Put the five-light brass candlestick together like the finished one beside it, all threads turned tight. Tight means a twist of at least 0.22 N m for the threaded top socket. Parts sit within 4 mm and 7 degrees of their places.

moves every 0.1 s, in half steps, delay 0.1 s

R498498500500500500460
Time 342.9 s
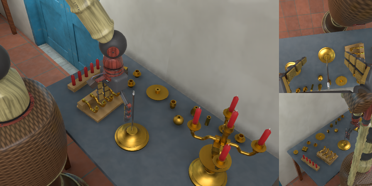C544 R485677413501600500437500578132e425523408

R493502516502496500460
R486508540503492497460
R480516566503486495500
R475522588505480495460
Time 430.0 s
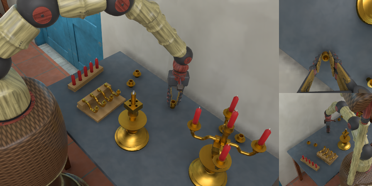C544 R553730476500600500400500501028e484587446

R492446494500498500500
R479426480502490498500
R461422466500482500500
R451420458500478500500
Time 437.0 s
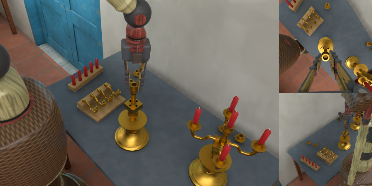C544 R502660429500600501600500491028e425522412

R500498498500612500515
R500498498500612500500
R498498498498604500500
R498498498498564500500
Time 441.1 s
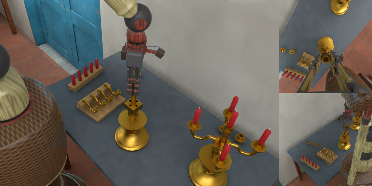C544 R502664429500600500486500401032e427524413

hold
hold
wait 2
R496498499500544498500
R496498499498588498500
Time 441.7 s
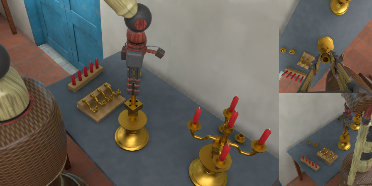C544 R502664429500600500486500401031e427524413

R496498499498604500500
R498498498500606502500
R496498499500606500500
R496498499498606500500
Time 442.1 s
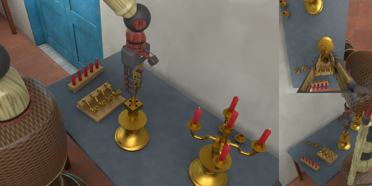C544 R502664429500600500424501435031e427524413

R498498498498606502500
R498498498500606500500
R498498500500606500500
R498498500500606502500
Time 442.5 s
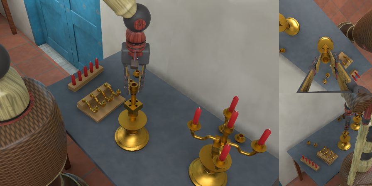C544 R502664429501600500400501509031e427523413

R498498500500606500500
R498498500500606500500
R498498500500606500500
R498498500500606500500
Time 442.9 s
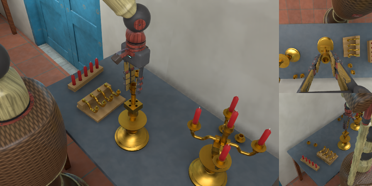C544 R502664429500600500437500578031e427524413

R498498500500606500500
R498498500500606500500
R500498498500606500500
R500498498500606500500
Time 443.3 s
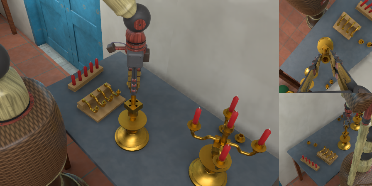C544 R502664429500600500522500598031e427524413

R500498498498606500500
R500498498498606500500
R500498498498604500500
R500498498498604500500
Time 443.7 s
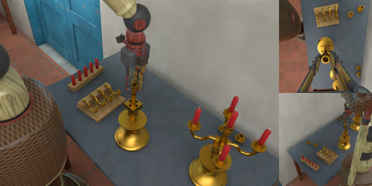C544 R502664429500600500585500552031e427524413

R500498498498606500500
R500498498500606500500
R498498498500606500500
R498498498500606500511
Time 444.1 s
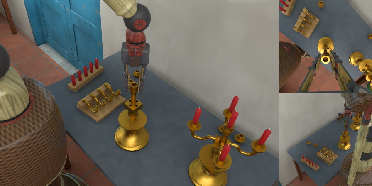C544 R502664429500600500597500476031e427524413

R497498497500606500500
R497498497498598500500
R497498497498562500500
R497496497500522500500
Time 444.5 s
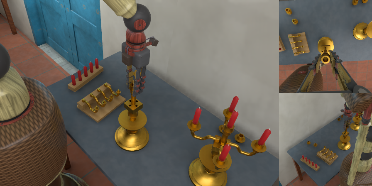C544 R502664429500600500560500420031e427524413

R498496498
hold
hold
hold
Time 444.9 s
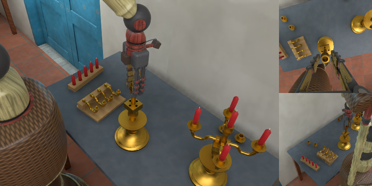C544 R502664429500600500552500415043e427524413

hold
R498496498500456500500
R498496498500412500500
R498498500500396500500
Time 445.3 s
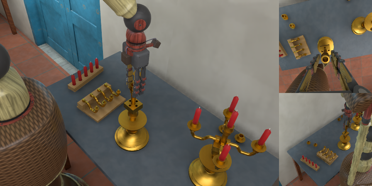C544 R502664429500600500570500429043e427524413

R498498500502394500500
R498498498502394500500
R498496498500394500500
R498496498500394500500
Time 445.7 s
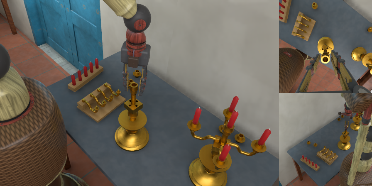C544 R502664429500600500600500500043e427524413

R498496500500394500500
R498498500500394500500
R498498498500394500500
R498496498500394500500
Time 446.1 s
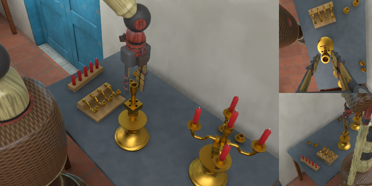C544 R502664429500600500569500572043e427524413

R498496498502396502500
R498496498502396502500
R498498498500394500500
R498498500500394498500
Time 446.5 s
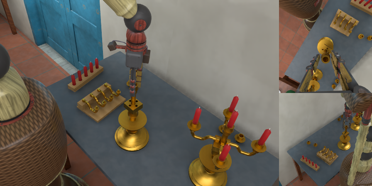C544 R502664429500600500497500600043e427524413

R498498500500394500500
R498496500500394500500
R498496498502394500500
R498496498502394500500
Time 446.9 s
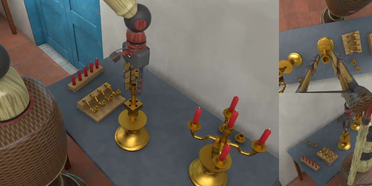C544 R502664429500600500433500574043e427524413

R498498498500394500500
R498498500500394500500
R498498500500396500500
R498496498500396500500
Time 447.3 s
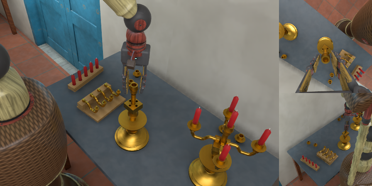C544 R502664429500600500400500494043e428524413

R496496499502394500500
R498496498502394500500
R498498498500394500460
R498498500500394500460
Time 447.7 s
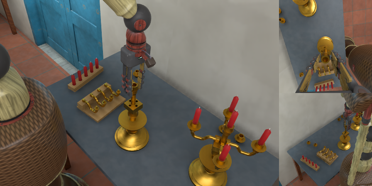C544 R502664429500600500427500431043e427524413

R498496500502402500460
R498496500502440500500
R498496498500478500500
R498498498500496500460
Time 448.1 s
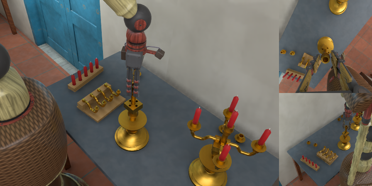C544 R502664429500600500486500401038e427524413

hold
hold
hold
R498498498500546500500
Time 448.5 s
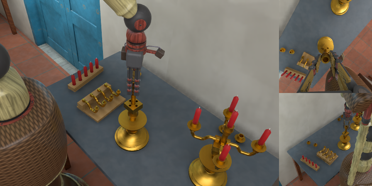C544 R502664429500600500486500401032e427524413

R498498498500590500500
R498498498498604500500
R498498498498604500500
R498498498498606500500
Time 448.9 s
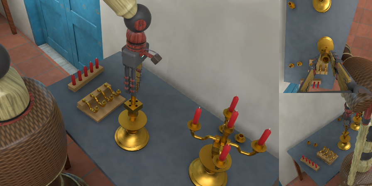C544 R502664429500600500438500421031e427524413

R498498498498606500500
R498498498498606500500
R498498498498606500500
R498498498500606500500
